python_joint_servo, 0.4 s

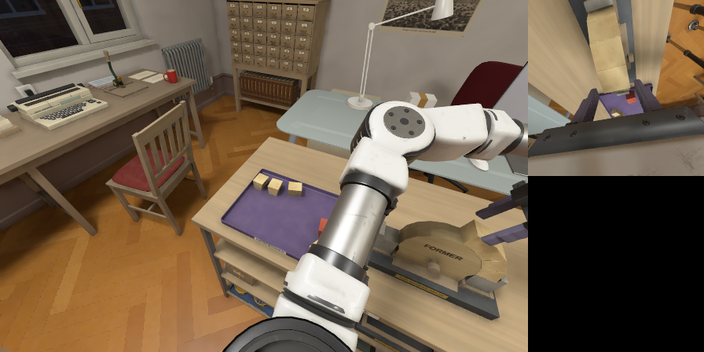R joints 9 113 96 80 72 107 16, 626 -375 227, 8 33 -94, -97 23 0, 63. Torso joints 621. Base. Camera 250 21 618, 70 19 -68, 26 -97 0
arm.servo_j([0.165, 1.966, 1.684, 1.398, 1.256, 1.867, 0.285])
arm.gripper.move(0.063)
torso.move(0.621)
base.move(0.000, 0.000, 0.000)

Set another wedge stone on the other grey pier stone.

arm.servo_j([-0.060, 2.016, 1.645, 1.550, 1.256, 1.878, 0.349])
